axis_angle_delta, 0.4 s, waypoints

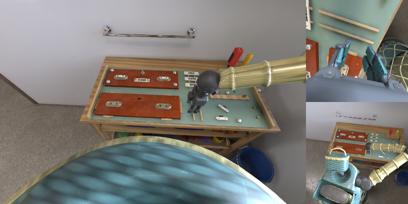R 548 -104 96, 15 3 -99, -97 -17 -16, 46. Base. Camera 120 15 700, 55 13 -82, 22 -97 0

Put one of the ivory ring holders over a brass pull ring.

position: 1.1 -16.0 -0.2; rotation: -0.22 0.97 -0.01 8.1
base: 0.0 0.0 0.0
